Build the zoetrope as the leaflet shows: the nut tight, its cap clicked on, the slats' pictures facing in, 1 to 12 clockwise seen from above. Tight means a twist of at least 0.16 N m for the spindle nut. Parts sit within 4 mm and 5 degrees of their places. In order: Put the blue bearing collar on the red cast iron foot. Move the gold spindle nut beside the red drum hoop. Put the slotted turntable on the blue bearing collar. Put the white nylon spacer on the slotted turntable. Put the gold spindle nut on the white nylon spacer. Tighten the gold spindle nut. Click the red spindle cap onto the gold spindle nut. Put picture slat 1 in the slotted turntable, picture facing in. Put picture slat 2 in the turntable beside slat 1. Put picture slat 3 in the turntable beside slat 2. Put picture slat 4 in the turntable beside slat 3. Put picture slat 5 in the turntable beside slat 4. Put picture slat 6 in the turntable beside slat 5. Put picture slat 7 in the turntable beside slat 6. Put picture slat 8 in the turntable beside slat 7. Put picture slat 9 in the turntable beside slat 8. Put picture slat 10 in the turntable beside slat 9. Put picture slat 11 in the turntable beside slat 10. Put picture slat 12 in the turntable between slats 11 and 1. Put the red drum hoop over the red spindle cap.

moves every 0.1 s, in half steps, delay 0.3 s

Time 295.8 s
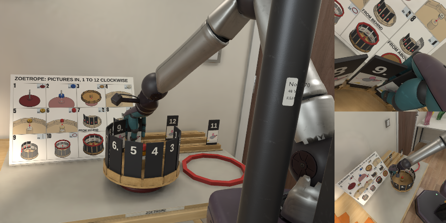C515 R477586480500600505450496586000t515537625i521553626m504552625r487549622l473549609e547476416

hold
Rt500504499i500497499
Rt499500500i500499500m500499500r500499500
Rt500498500i500502500m500502500r500502500l500502500
Rt500496500i500505500m500505500r500505500l500504500
Rt500491499i500507498m500511500r500515499l500513500
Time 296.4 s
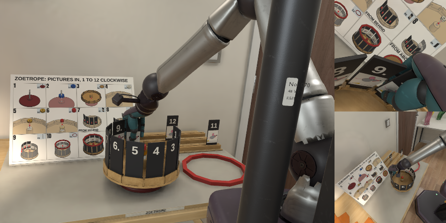C515 R477586480499600505448495585000t515537625i521553626m504552625r487549622l473549609e548476417

Rt500492499i500512498m500509500r500513499l500512500
Rt500497499i500510498
Rt500501500i500505500l500506500
hold
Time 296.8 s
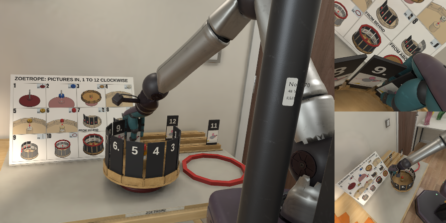C515 R477586480498600505448495585008t515533625i521556627m504557625r487555622l472554609e548476417

Ri500498500
hold
hold
R503478497
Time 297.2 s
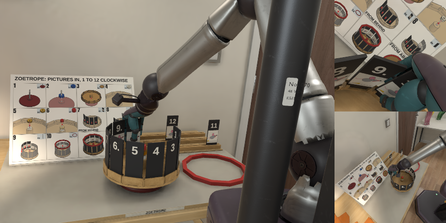C515 R477586480499600505448495585019t515530624i521564625m504563625r487564621l472565609e548476417

R503454497
R501418499
R501392499e562476490
R507374502499498499500e568476485
R518372507e565476482
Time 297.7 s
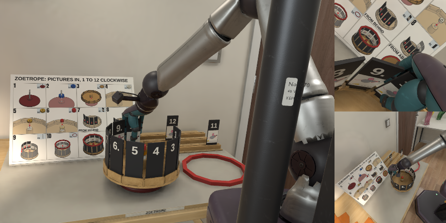C515 R477583480499600505448495585017t515530624i521563625m504563625r487564621l472565609e549475416

R540390525499500499500e564482483
R567416544
R591454563497502500500
R604484572497502500500
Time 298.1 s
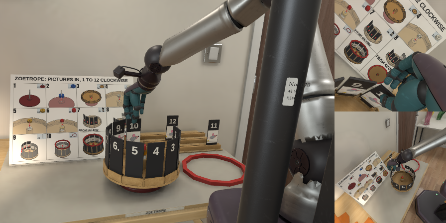C515 R478562481499600505448495585017t515530624i521563625m504563625r487564621l472566609e562470413

R610504575
R611514576499502499500
R611516576
R613516577497502500500
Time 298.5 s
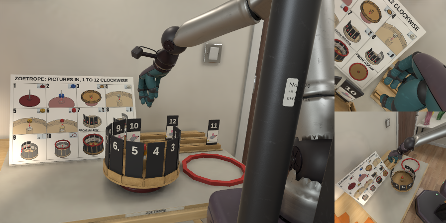C515 R490554490499600504448496586017t515530624i521563625m504563625r487564621l472566609e570470413

R613516577
R613516577497502500500e568536540
R613516577e566540540
R611516576499504499500e566544540
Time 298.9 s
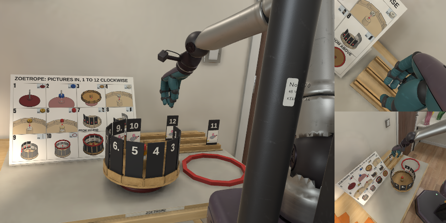C515 R508557503500600503449497586017t515530624i521563625m504563625r487564621l472566609e579472418

R611516576e561546538
R611518576
R609528573499502501500
R600538567497502500500
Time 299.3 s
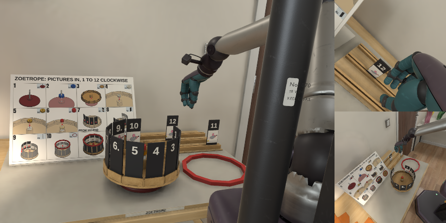C515 R526560516500600501450499587017t515530624i521563625m504563625r487564621l472566609e590479424

R575548550
R546550531
R524536513
hold
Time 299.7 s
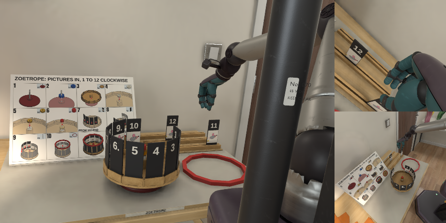C515 R544564529500600500451500587017t515530624i521563625m504563625r487564621l472566609e600487431

hold
hold
hold
hold
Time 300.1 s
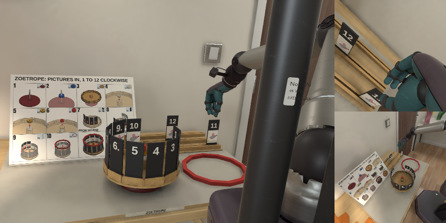C515 R550571533501600500452501587017t515530624i521563625m504563625r487564621l472566609e602492434

hold
R499500499
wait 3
R500514497501500501500
R502534496
R502562496
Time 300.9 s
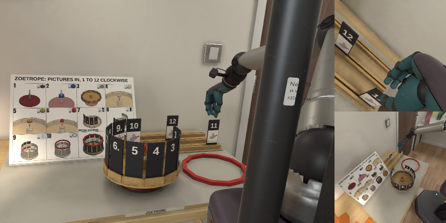C515 R550571533501600500452501587017t515530624i521563625m504563625r487564621l472566609e602492434

R500580497
R500592497
R500594497
R500582497501500501500
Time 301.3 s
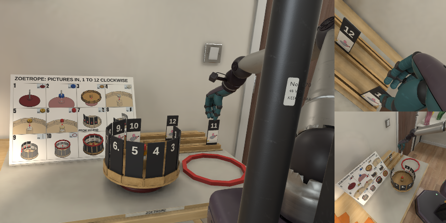C515 R550576533500600500452500587017t515530624i521563625m504563625r487564621l472566609e603494435

R499564499
R500540497
hold
hold
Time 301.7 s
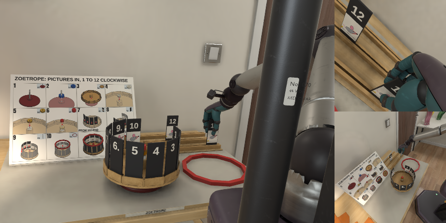C515 R550591533500600500451500587017t515530624i521563625m504563625r487564621l472566609e602499440

Rt500505500i500496500m500495500r500495500l500494500
hold
Ri500496500m500495500r500495500l500494500
Rt500504500i500496500m500495500r500495500l500494500
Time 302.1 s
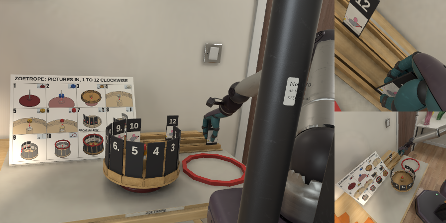C515 R550596532500600501452499588017t515530624i521563625m504563625r487564621l472566609e602501441

Rt500504500i500496500m500495500r500495500l500494500
Rt500504500i500495500m500495500r500495500l500495500
Rt500504500i500495500m500496500r500495500
Rt500501500i500498500m500499500r500495500l500498500
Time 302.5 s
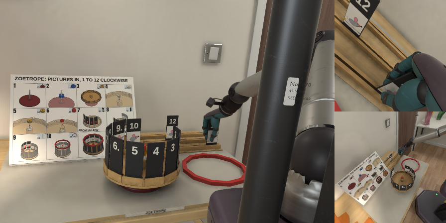C515 R550597532500600501452499588007t515535624i521558625m504557625r487558622l472558610e602501441

Rt500505498i500499499l500498500
Rt501508497i500498498m500499499
hold
Rt500508498i500495499m500497499r500498499l501498500
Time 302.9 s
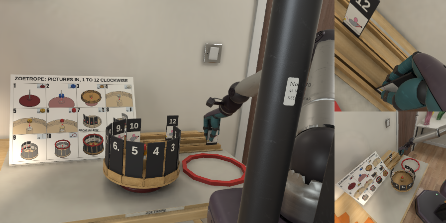C515 R550596532500600501452499588001t515537625i521555626m504553626r487551622l472553610e602501441

hold
hold
hold
hold
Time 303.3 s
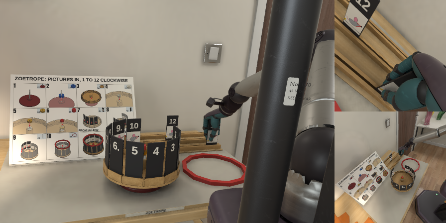C515 R550597532500600501452499587000t515539624i521555625m504553625r487550622l472551610e602501441

R501476499e506496494
R499452496e505484487
R483422485500504500500e492460474
R464408468499510501500
R435418446498516504500
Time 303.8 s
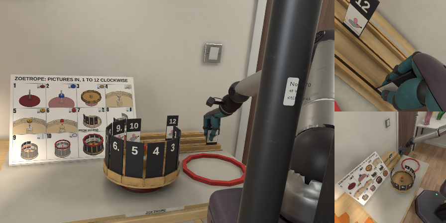C515 R550595532499600500452499587000t515538625i521555626m504552626r487549621l473550610e602501441

R415438429497520506500
R399460417498524507500
R393472411497526506500
R392476410498526507500
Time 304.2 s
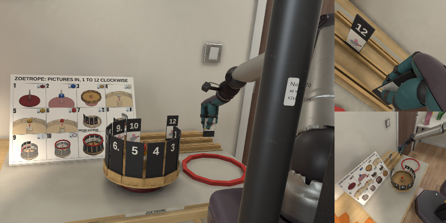C515 R543582527498600500457499590000t515539625i521555626m504552626r487549621l473550610e598492435

R393476409497526508500
R394476410497526508500
R393476409498528507500
R393478409500528508500
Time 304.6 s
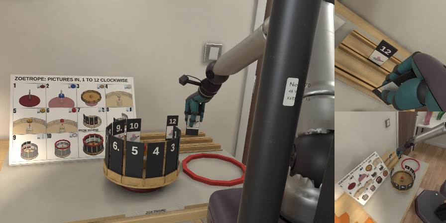C515 R525577513494600499470499595000t515539625i521555626m504552626r487549621l473550610e580478426

R393478409500526508500e415476432
R401484414501524507500e429486443
R411492424500522506500
R432512440
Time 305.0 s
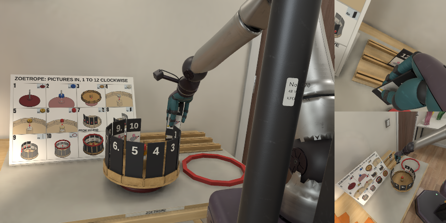C515 R507574498489599499485499599000t515539625i521555626m504552626r487549621l473550610e562471414

R454526458500508503500
R476526475
hold
Rr501500500
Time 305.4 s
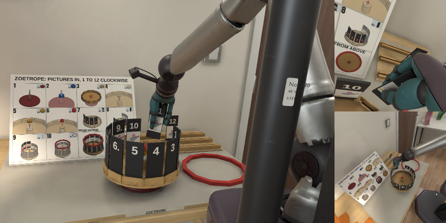C515 R493573486486599501496499600000t515539625i521555626m504552626r487549621l473550610e551469406

R503500497
hold
hold
hold
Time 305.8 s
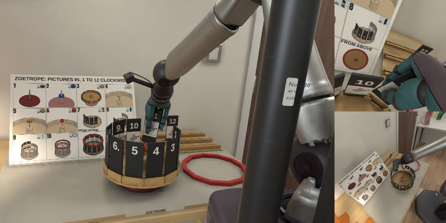C515 R490576484486599501497499600000t515539625i521555626m504552626r487549621l473550610e548470405

hold
hold
R504498499
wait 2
R503498497
R503498494501498504500
R503500492
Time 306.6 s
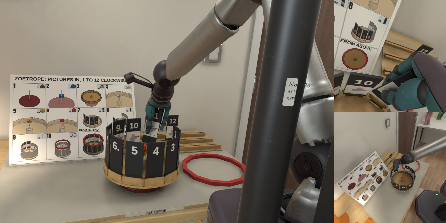C515 R491576484486599501497499600000t515539625i521555626m504552626r488550622l473550610e548470405

R504504493
R503508494i499495498r500501500
R504512496
R503512497
R503512497
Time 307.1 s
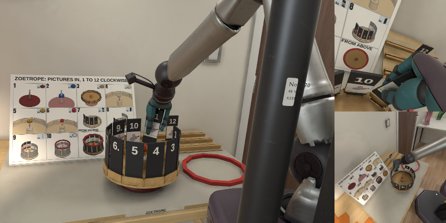C515 R491577484484599501496498600000t515539625i521555626m504552626r488550622l473550610e548470405

R503510497
R503510497501502501500
R506508497
R509506497500504500500
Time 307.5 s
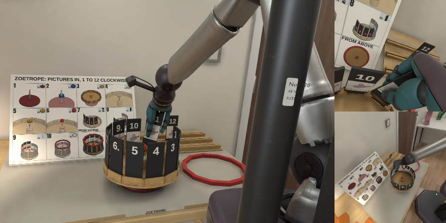C515 R491579483484599501496498600000t515539625i520555626m504552626r488551622l473550610e547470405

R511502497501506499500
R510502496501506499500
R506504494502506493500
R503506494500504489500
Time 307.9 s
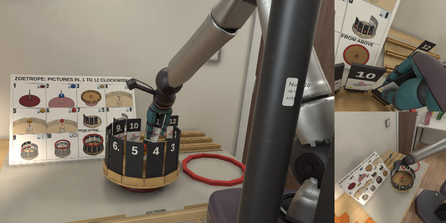C515 R492581483484599502497498600000t515539625i520555626m504552626r488551622l473550610e545471405

R499508496500502486500
R496510496502500487500
R496512498502500487500
R496512498502500490500
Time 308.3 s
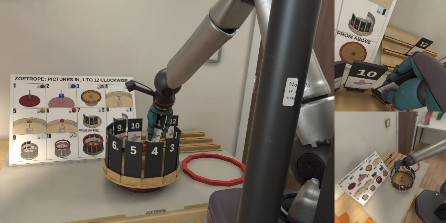C515 R493582483487599503501497600000t515539625i520555626m504552626r488551622l473550610e543471404

R496512498500500489500
R496512498502500490500
R497510497500500492500
hold
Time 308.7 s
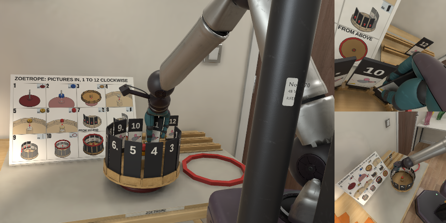C515 R492584483494600503501497600000t515539625i520555626m504552626r488551622l473550610e540473405

hold
hold
hold
R496498498500494500500
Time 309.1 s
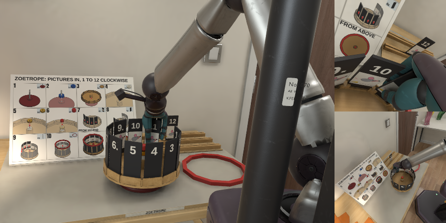C515 R491586483500600503500497600000t515539625i520555626m504552626r488551622l473550610e538474406

R489498500500486500500
R480498500500476500500
R473498498500468500500
R469498496501462501500
R466498494501460501500m500497498r500499500
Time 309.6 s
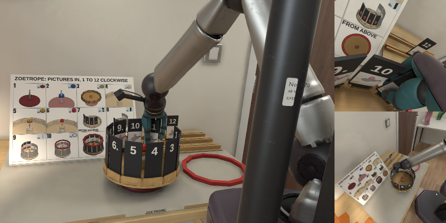C515 R491586483500600503498497600000t515539625i520555626m504552626r488551622l473550610e538474406

R466498491501460501500
R466498491500460500500
R466498488500460500500
R469498488499460501500
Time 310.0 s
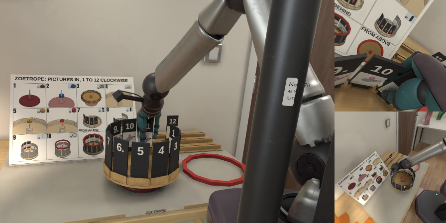C515 R485586482499600503475497597000t515539625i520555626m504552625r488551622l473550610e540474408

R475498488499466501500
R480498488499474501500
R489498491501484501500
R494498494
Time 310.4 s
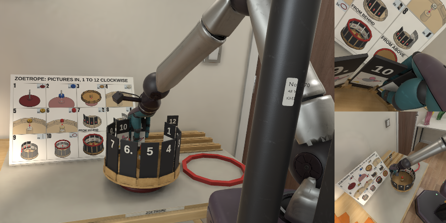C515 R480586481499600503456497590000t515539625i520555626m504552625r488550622l473550610e543475412

hold
hold
Rt499506498i500496499m501498499
Rt500502500i500499500m500499500
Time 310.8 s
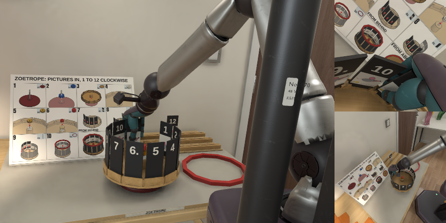C515 R477586480498600503446496584000t515539625i520555626m504552625r488550622l473550610e546475414

Rt500499500i500501500m500501500r500501500l500501500
Rt500497500i500503500m499503500r500504500l500504500
Rt500495500i500505500m500505500r500506500l500505500
Rt500492500i500508500m500510500r500508499l500516501
Rt500495500i500505500r500509500l500512500
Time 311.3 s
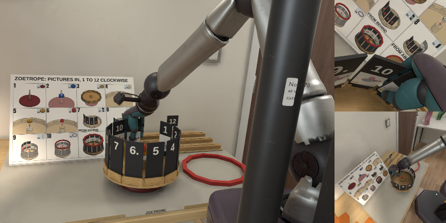C515 R477586480497600503446496584001t515538625i520555626m504553626r488550622l473550610e546475414

Rm500505500r500508500l500508499
Ri501500500l500502499
Rr500502500
hold
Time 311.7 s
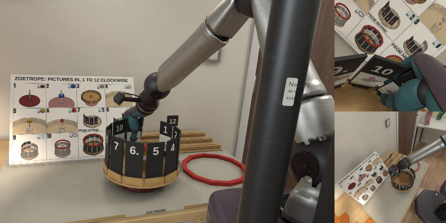C515 R477586480498600503446496584016t515531625i520563626m504562625r488559621l473563610e546475414

hold
R501478499
R501454499
R503420500500500500500
R503394497
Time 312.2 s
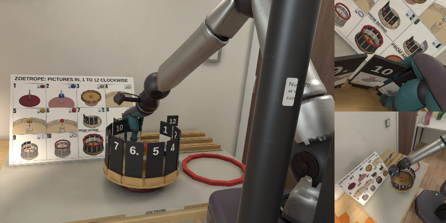C515 R477586480498600503446496584017t515531625i521563626m504563625r488564621l473565609e546475414

R504374499
R506370503
R518382527e557488496
R533406552497502500500
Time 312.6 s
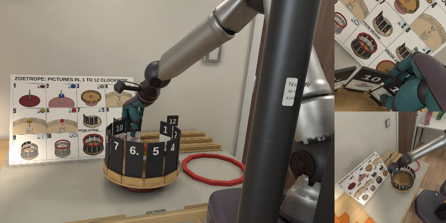C515 R477575480498600503446496584017t515531625i521563626m504563625r488564621l473565609e552472413

R549450580
R559492596497504500500
R564524605499504499500
R565536609499504499500
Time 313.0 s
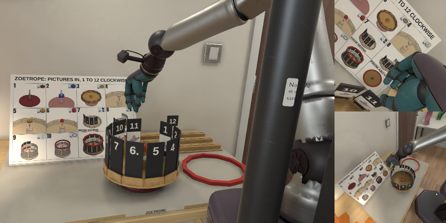C515 R479556484498600503446496584017t515531625i521563626m504563625r488564621l473565609e562469411

R567542608499504499500
R567544608499504499500
R567544608
R567544608500504500500
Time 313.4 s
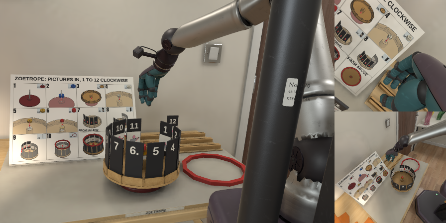C515 R488557500499600501448498585017t515531625i521563626m504563625r488564621l473565609e566474420

R566544606500504500500
R563542603499504499500e521572568
R553536587499504499500e517568558
R541528566
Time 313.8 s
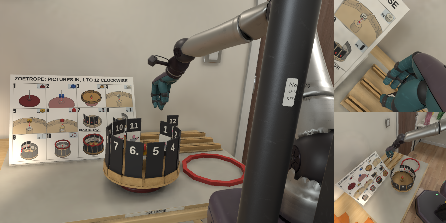C515 R499564519499600500449499586017t515531625i521563626m504563625r488564621l473565609e570483432

R526516539
R515506516503502500500
hold
hold
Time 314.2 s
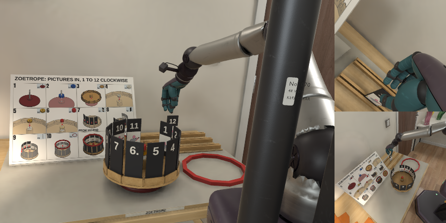C515 R508571534500600499451501587017t515531625i521563626m504563625r488564621l473565609e573494442

hold
R501514499
R501532499
R503560497
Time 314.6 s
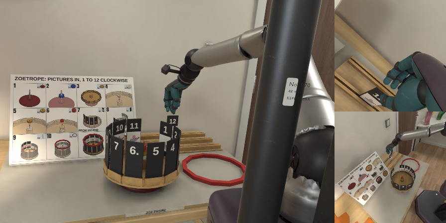C515 R509572536500600500452500588017t515531625i521563626m504563625r488564621l473565609e573496443

R503578497
R503590497
R501590499
R500580497
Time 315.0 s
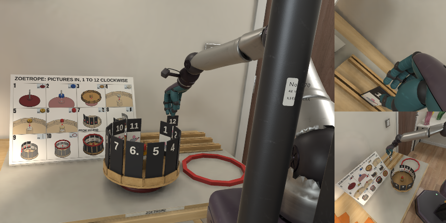C515 R509576537500600500452500588017t515531625i521563626m504563625r488564621l473565609e573497444

R500564497
R502538496
R503518497
hold
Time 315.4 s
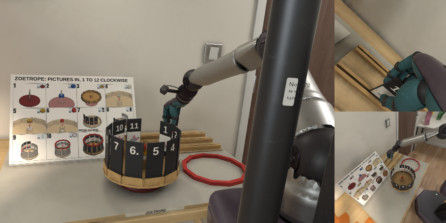C515 R509593536500600500452500588017t515531625i521563626m504563625r488564621l473565609e571503448

Rt500507500i500493500m500495500r500495500l500495500
hold
Ri500493500m500494500r500495500l500495500
Rt500506499i500493499m500494499r500495500l500495500
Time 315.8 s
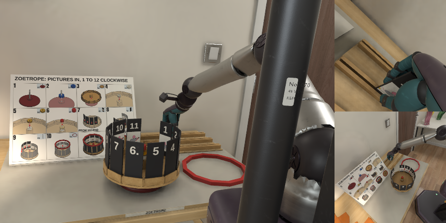C515 R509597536500600500452500588017t515531625i521562626m504563625r488564621l473565609e570504448

Rt500506500m500494500r500495500l500495500
Rt500501499i500498499m501495500r500495500l500495500
Rt500503499i499496499m501500500r500492500l500493500
Rt501508497i499494498
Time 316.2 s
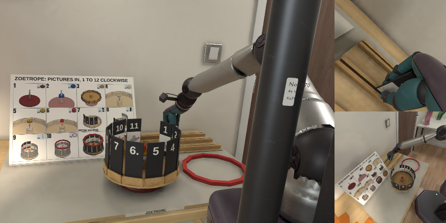C515 R509597536500600500452500588002t515537625i522555626m503555625r488557622l472558609e570504448

Rt501509497m500501499r500496500
Rt501510497i499494498m500499499
Rr500498499
hold
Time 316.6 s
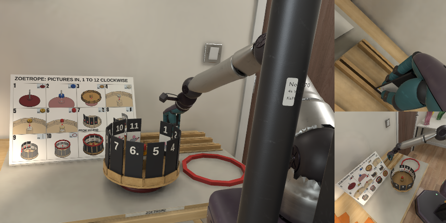C515 R509597536500600500452500588001t515537625i521554626m504554625r488550622l472551610e570504448

Ri500493498
hold
hold
R501480499
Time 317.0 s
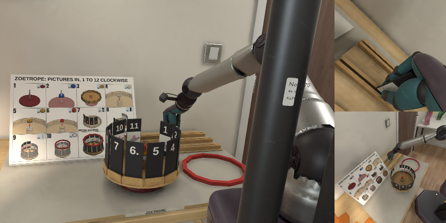C515 R509597536500600500452500588000t515538625i521554626m504553624r487549622l472550609e570504448

R502458496
R497428486499502501500
R494412467499508501500e505446465
R480414439498516504500t500508498e490424446
